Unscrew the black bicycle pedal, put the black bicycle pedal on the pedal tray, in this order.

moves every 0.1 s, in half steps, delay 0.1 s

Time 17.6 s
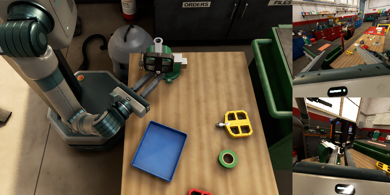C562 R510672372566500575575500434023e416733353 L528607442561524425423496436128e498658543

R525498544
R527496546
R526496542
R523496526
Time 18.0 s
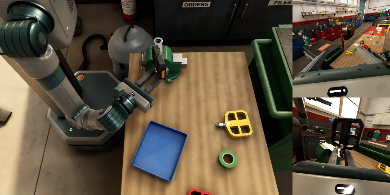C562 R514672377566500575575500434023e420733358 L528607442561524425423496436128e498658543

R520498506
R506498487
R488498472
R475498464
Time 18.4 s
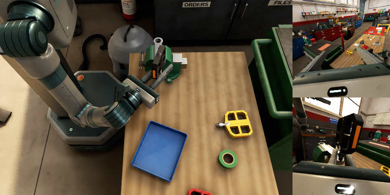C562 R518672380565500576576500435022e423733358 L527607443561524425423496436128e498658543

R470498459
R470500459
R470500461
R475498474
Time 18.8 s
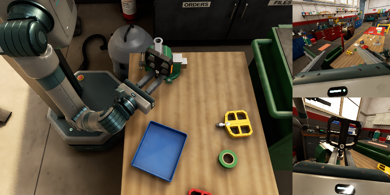C562 R513672374565500576576500435023e420733354 L527607443561524425423496436128e498658543

R482498489
R487498498
R493496503
hold
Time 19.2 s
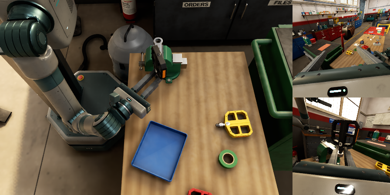C562 R510672371566500576576500434022e417733352 L528607442561524425423496436128e498658543

R496498501500500500478
hold
hold
hold
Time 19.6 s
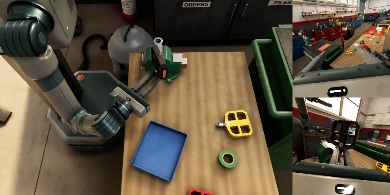C562 R510672371566500575575500434017e417733352 L527607442561524425423496436128e498658543

R498498500
Re509500504
R498494500
R498492500
R498488500
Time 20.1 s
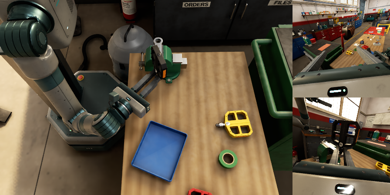C562 R510672371566500576576500434017e417733353 L527607442561524425423496436128e498658543

hold
hold
hold
R498496500
hold
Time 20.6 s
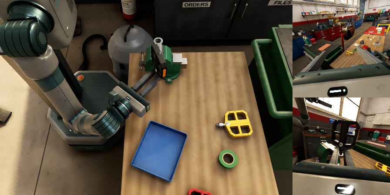C562 R510670371566500576576500434017e418733352 L527607442561524425423496436128e498658543

hold
R497482493
R494466481498500500500
R491460455489500508500
R487464433479498518500
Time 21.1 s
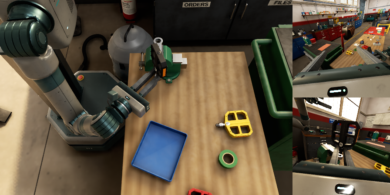C562 R510667370566501576576500434017e419732350 L527607443561524425423496436128e498658543

R483476414470498526500
R481488404467500529500e520424339
R481498400467500529500
R481504400467502529500
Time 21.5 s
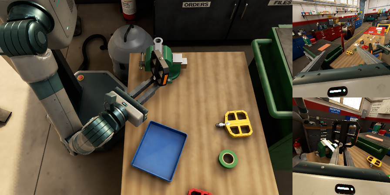C562 R507664355563523574576500435017e424723325 L527607442561524425423496436128e498658543

R481510400467500529500e469402359
R480516398465500529500e453394362
R478522398465500529500e435382366
R479526400465502529500e444386387
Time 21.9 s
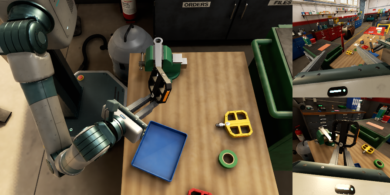C562 R505667338557547567576500435017e420707302 L527607442561524425423496436128e498658543

R479532402465502529500e449390404
R479536402465500529500e449390416
R478542405465500529500e458398431
R478548406465500529500e460398440
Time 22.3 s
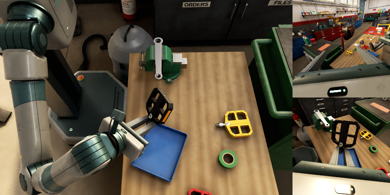C562 R502673322547568556576500435017e411689284 L527607442561524425423496436128e498658543

R479560414465500529500e464406450
R481568424466500527500e472418461
R484570446470500524500e484442472
R487560464475500519500e497460482
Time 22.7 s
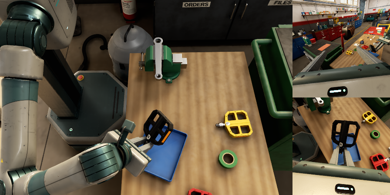C562 R499683307534585541576500435017e404673275 L527607442561524425423496436128e497658543

R493540483484500513500e502476489
R495518493
hold
hold
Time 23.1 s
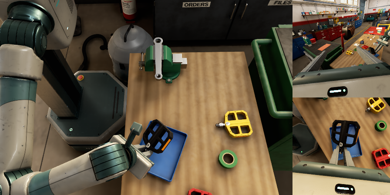C562 R498690304528590533576500435017e404668273 L527607442561524425423496436128e498658543

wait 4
R499494504
hold
hold
R499496504
hold
hold
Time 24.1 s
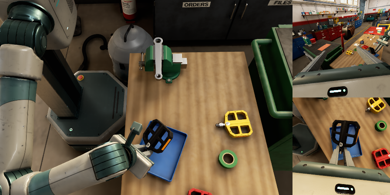C562 R498690304528590533576500435017e404668273 L527607442561524425423496436128e498658543

hold
R498504500491500506500
R500514500482500514500
R500522500474500521500
R500526498468500526500
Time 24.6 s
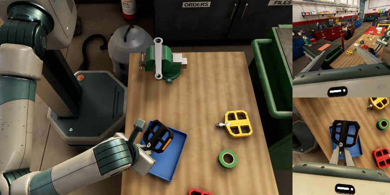C562 R498692304523593527576500435017e405665272 L527607442561524425423496436128e498658543

R497522496472500524500
R495514495479502516500e533394481
R493510495484502511500e525436491
R493510495488502511500e528474499
